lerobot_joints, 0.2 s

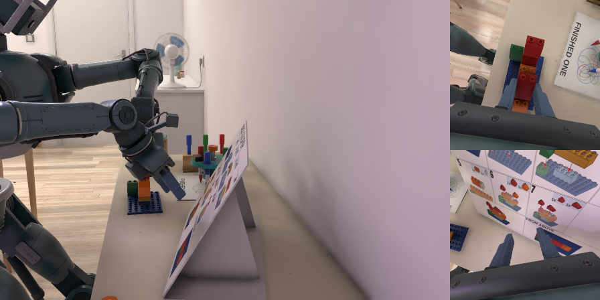R joints 99 71 -102 120 -99 52 17, 478 -235 155, 47 33 -82, 57 -82 0, 44. L joints 102 13 -110 104 101 -94 9, 363 76 100, -7 39 -92, 98 20 1, 31. Torso joints 315. Base. Camera 574 -1157 473, 1 97 -24, 100 -1 2
{"right_j1.pos": 99.3, "right_j2.pos": 71.0, "right_j3.pos": -101.8, "right_j4.pos": 120.1, "right_j5.pos": -98.6, "right_j6.pos": 51.8, "right_j7.pos": 17.4, "right_grip.pos": 40, "left_j1.pos": 101.6, "left_j2.pos": 12.7, "left_j3.pos": -109.5, "left_j4.pos": 104.3, "left_j5.pos": 100.9, "left_j6.pos": -94.2, "left_j7.pos": 9.2, "left_grip.pos": 28, "t1.pos": 315.5, "forward.pos": 0.0, "left.pos": 0.0, "turn_left.pos": 0.0}

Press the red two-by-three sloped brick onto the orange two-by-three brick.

{"right_j1.pos": 99.3, "right_j2.pos": 71.1, "right_j3.pos": -101.8, "right_j4.pos": 120.1, "right_j5.pos": -98.7, "right_j6.pos": 51.9, "right_j7.pos": 17.4, "right_grip.pos": 40, "left_j1.pos": 101.9, "left_j2.pos": 12.9, "left_j3.pos": -110.0, "left_j4.pos": 104.2, "left_j5.pos": 101.7, "left_j6.pos": -93.3, "left_j7.pos": 8.6, "left_grip.pos": 41, "t1.pos": 316.2, "forward.pos": 0.0, "left.pos": 0.0, "turn_left.pos": 0.0}
